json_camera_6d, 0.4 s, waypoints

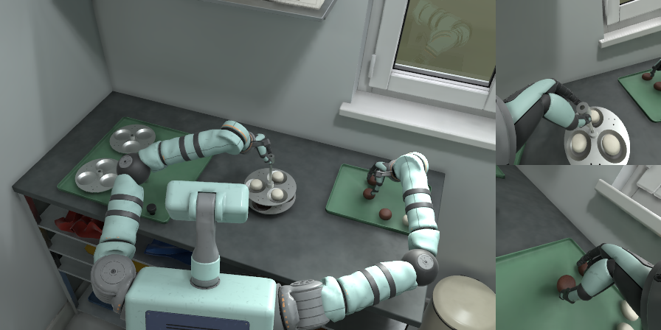R 389 61 1538, -29 70 65, -1 -68 73, 36, tips 13 6 105, 13 73 106, 6 36 62. L 65 -21 1445, 48 68 56, -12 68 -73, 9, tips 13 -24 104, 13 -53 106, 6 -38 53. Base. Camera 1155, 0 -73 -68
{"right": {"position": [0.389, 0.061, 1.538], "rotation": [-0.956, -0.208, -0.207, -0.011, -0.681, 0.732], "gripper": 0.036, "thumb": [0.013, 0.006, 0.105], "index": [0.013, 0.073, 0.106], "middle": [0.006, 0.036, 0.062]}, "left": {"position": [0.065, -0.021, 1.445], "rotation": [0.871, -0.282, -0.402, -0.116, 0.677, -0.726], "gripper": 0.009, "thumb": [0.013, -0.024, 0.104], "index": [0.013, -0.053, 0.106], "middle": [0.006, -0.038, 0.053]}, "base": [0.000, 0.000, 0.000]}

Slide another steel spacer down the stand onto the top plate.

{"right": {"position": [0.389, 0.061, 1.538], "rotation": [-0.956, -0.209, -0.208, -0.010, -0.681, 0.732], "gripper": 0.037, "thumb": [0.013, 0.006, 0.105], "index": [0.013, 0.073, 0.106], "middle": [0.006, 0.036, 0.061]}, "left": {"position": [0.064, 0.006, 1.471], "rotation": [0.871, -0.282, -0.402, -0.116, 0.677, -0.727], "gripper": 0.000, "thumb": [0.013, -0.034, 0.102], "index": [0.015, -0.042, 0.102], "middle": [0.006, -0.038, 0.053]}, "base": [0.000, 0.000, 0.000]}
